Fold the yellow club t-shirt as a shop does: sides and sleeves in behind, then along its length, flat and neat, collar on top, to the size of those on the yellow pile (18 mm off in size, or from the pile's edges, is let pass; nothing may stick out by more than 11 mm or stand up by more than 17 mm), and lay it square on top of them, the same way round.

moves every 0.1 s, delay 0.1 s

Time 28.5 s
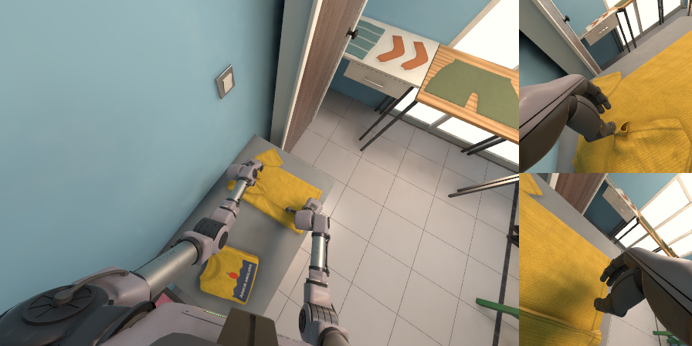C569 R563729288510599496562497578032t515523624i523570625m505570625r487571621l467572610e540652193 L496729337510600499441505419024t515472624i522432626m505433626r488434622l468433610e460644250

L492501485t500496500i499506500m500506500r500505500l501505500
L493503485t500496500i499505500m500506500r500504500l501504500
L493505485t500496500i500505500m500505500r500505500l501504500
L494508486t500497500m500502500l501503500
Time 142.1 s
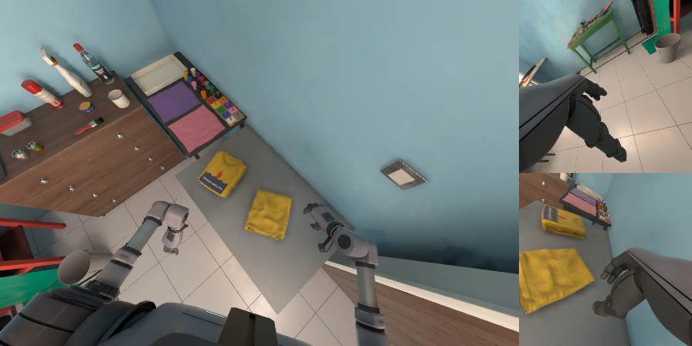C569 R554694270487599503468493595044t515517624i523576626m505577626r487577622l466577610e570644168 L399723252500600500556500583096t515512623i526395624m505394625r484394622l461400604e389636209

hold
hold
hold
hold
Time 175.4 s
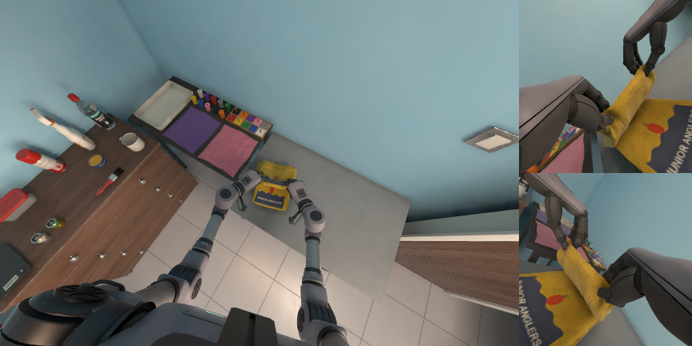C569 R531702311484587546468451581002t517542623i521559627m505558626r489550622l471550610e537650194 L498702318535587534435549442001t517458624i521441627m505443626r489450622l471450609e440650218

R498505492 L498505493
R498505492501499499500 L498506492501501500500
R499506492 L498506491
R498507491 L498507491
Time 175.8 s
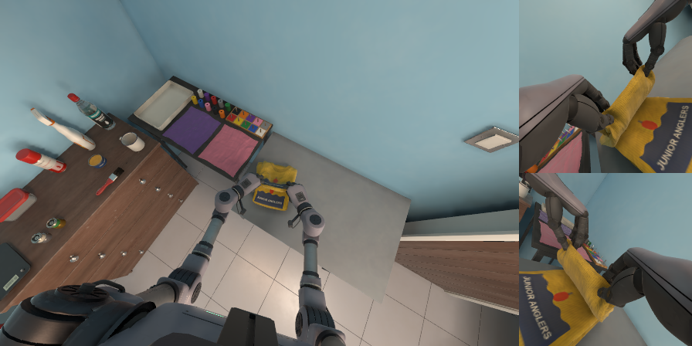C569 R531704307485587547467450580002t517542623i521559627m505558626r489550622l471550610e536650192 L497704315535587535434550443001t517458624i521441627m505443626r489450622l471450609e440650215

R498507491501499500500 L498507491501501500500
R498507491 L498508491
R498508491501500499500 L498508491502501500500
R498509491501500499500 L498508491
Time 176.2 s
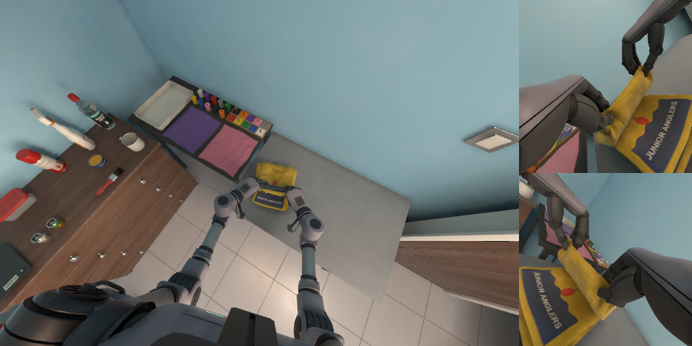C569 R530707303484586548466450579002t517542623i521559627m505558626r489550622l471550610e535650190 L496707312535586536434550444001t517458624i521441627m505443626r489450622l471450609e440650212

R498509491502499499500 L498509491502501500500
R499508492502499499500 L498509491
R498509492502499499500 L497509491502500500500
R498510491 L497510492502500500500
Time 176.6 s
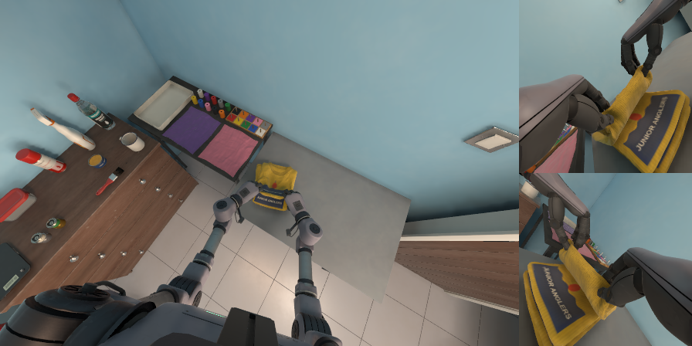C569 R529710300485585550465448578002t517542623i521559627m505558626r489550622l471550610e533649188 L496710308536585538433552446001t517458624i521441627m505443626r489450622l471450609e441650210

R498510491502499499500 L498510492502501500500
R499510493 L499509493502501500500
R499510494502500499500 L499509493502501500500
R499509494502500499500 L499509494502501500500
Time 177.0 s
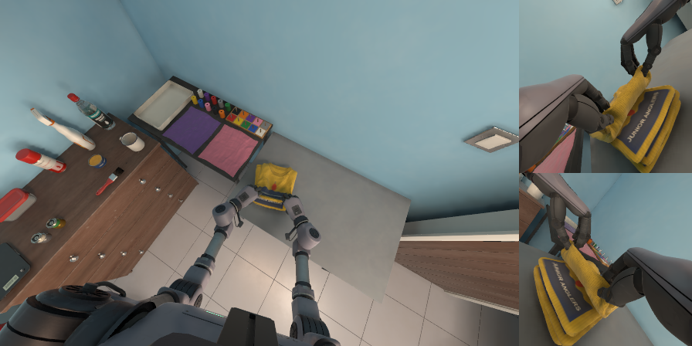C569 R528714297485584552463447576002t517542623i521559627m505558626r489550622l471550610e532649187 L495714305536584540433553449001t517458624i521441627m505443626r489450622l471450609e442649209

R498509494 L498510495
R499509495501499499500 L498509495501500501500
R499509495 L499509495502501500500
R499508496501499499500 L499509495
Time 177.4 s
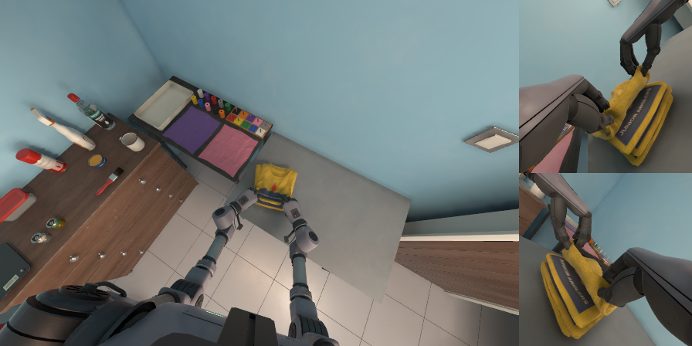C569 R528719294486583554462445574002t517542623i521559627m505558626r489550622l471550610e531649188 L494719302536583542432554451001t517458624i521441627m505443626r489450622l471450609e443649209

R499507496501499500500 L499508497501500500500
R499507497501500500500 L499506498501500500500
R500507497501500499500 L499506497501501500500
R499505498 L499505498
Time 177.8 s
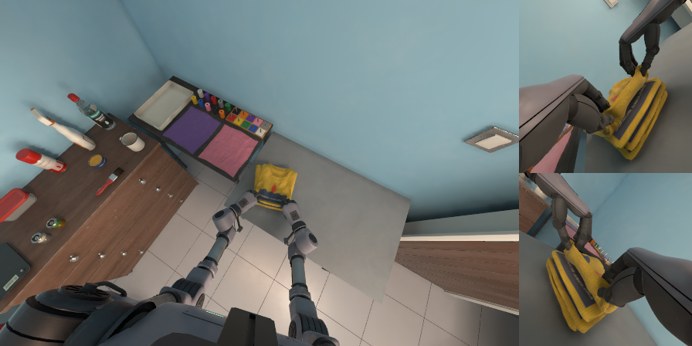C569 R527722293487582555461444573002t517542623i521559627m505558626r489550622l471550610e531649189 L494722301537582543432556452001t517458624i521441627m505443626r489450622l471450609e443649210

R500503499 L499503499
hold
hold
R500500499
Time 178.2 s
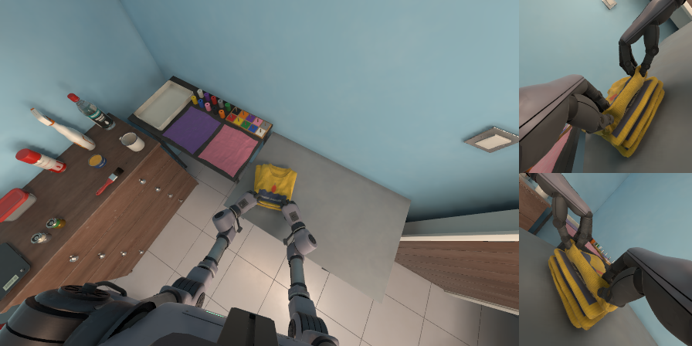C569 R527723292487582556461444573002t517542623i521559627m505558626r489550622l471550610e531649189 L494723300537582543432556453001t517458624i521441627m505443626r489450622l471450609e443649210

hold
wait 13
R500502499501499500500 L500502499501500500500
R499503497502499500500 L500504497502500500500
R500503497 L500504497
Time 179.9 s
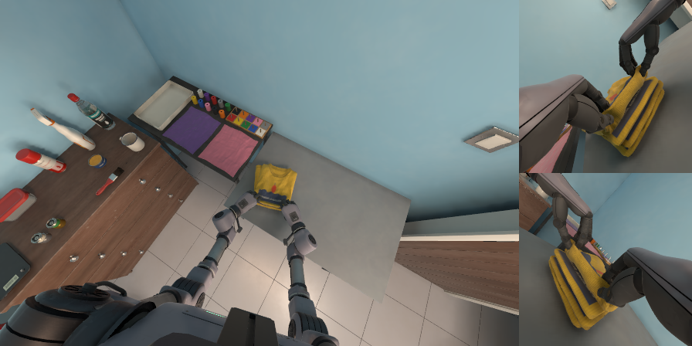C569 R527724292486582556460444572002t517542623i521559627m505558626r489550622l471550610e531649189 L494723300537582544432556453001t517458624i521441627m505443626r489450622l471450609e444649210

R499502497501500500500i499485495 L499503497501500500500i499515494
R500500498t500512496i499487496m500494497r500501500l500502500 L498501498t500488495i499512496m500506497r500499499l500498500
R500500497t499503499i499493497m500497498r500504500l499507500 L498500498t499497498i499507497m500503498r500496500l499495500
R501500497t498494501i500498498m500501499r499508500l498509500 L498500498t498505501i500501499m500499499r499492500l499494500
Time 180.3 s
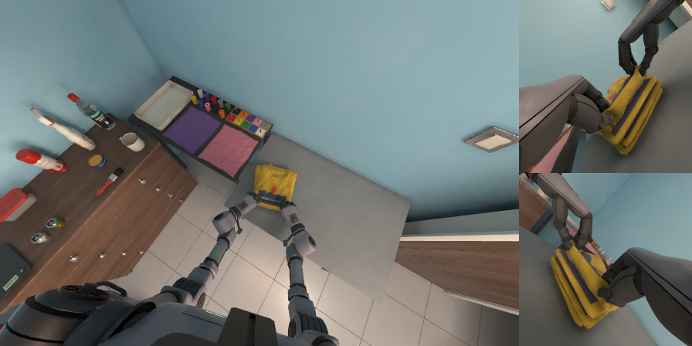C569 R527724291486581557460443572002t517541624i522560627m505557626r489551622l471551610e531649189 L493724299537581545432557454002t517459624i521441627m505443626r489449622l471449609e444649209

R501500498t498496501i500496498m500498499r500505500l499506500 L498499498t498503501i500503499m500501499r499494500l499494500
R502499498t498493500i500500498m500502499r499506500l499505500 L498499498t498506500i500499498m500498499r499493500l499494500
R502499497t499497500i500499499m500501499r500502500l500502500 L498499499t499503500i500501499m500500499r500498500l499496500
R501499497t499494499i500503499m500505499r500505500l499505500 L498499499t499506500i500497499m500496500r500496500l499495500
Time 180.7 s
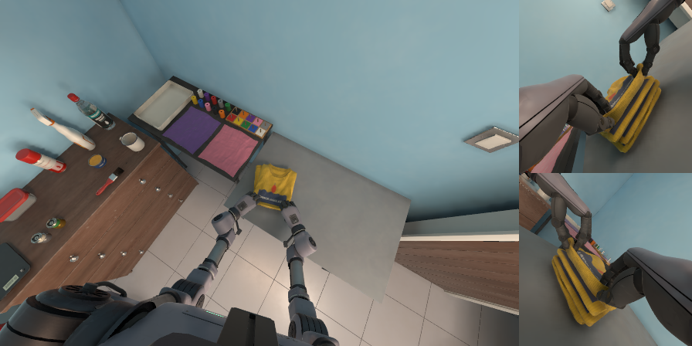C569 R527724290486581557460443572009t515535625i521559625m505558625r488558622l469559610e531649188 L493724298537581545432557454009t515465625i521441625m505442625r488441622l470442609e443649209

R501499498t500498500i500502500m500502500r500502500l500502500 L498499498t499503499i500499499m500498500r500499500l500498500
R501499498t500496500i500505501m500504501r500505500l499505500 L497499497t500504500i500496500m500495501r500496500l499495500
R501499497t500499500i500503501l499503500 L498499497t500500499i500498500m500498500r500498500l500498500
R500498496t500496500i501505500m500505500r499506500l499505500 L498499497t501503500i500495501m500496500r500495500l499495500
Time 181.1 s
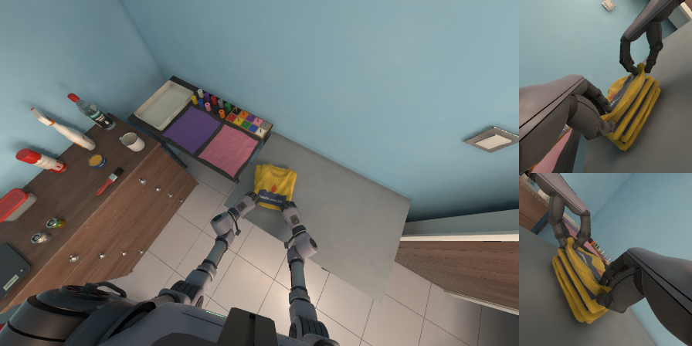C569 R528724289486581557460443572017t515531624i522562625m505562625r488562622l468564610e531649186 L492724298537581545432557454016t514470624i522438625m505438625r488438622l469437609e442649207

R500498496499500500500t500499500i500501500m500501500r500501500l500501500 L498498497t500501500i500498501m500498500r500498500l500498500
R501498495t500496500i500504500m500504500r500504500l499503500 L497498497499500500500t500505500i500495500m500495500r500495500l499495500
R501498495t500499500i500501500m500501500r500501500l500501500 L497498496t500502500i500498500m500498500r500498500l500499500
R501498496t500495500i500505500m500505500r500505500l499504500 L497498496t500505500i500495500m500496500r500495500l499496500
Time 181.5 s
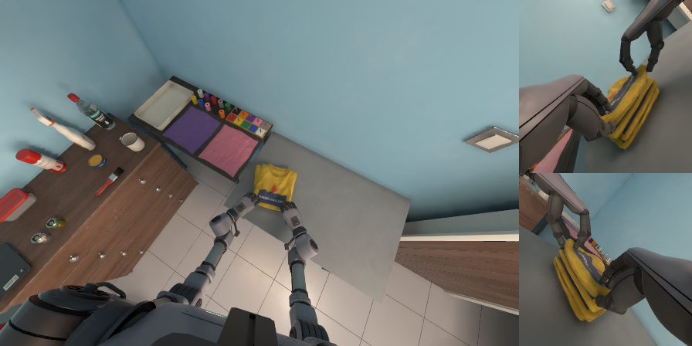C569 R528723287487581556460443572022t515528624i522565625m505565625r488566622l468566610e531649184 L491723296537581545432557454021t515471624i522435626m505435625r488435622l468434609e442649206

R501497495499500500500t501499500i500501500m500501500r500501500l500501500 L497497496t500501500i500499500m500499500r500499500l500499500
R501496495498500501500t501496500i500504500m500504500r500504500l499504500 L497496496498500501500t500504500i500496500m500496500r500496500l499496500
R501496495498500501500t500499500i500501500m500501500r500501500l500501500 L496496496497500501500t500501500i500499500m500498500r500499500l500498500
R501495495498500501500t500495500i500504500m500505500r500504500l499504500 L495495496497499501500t500505500i500495500m500495500r500496500l499495500
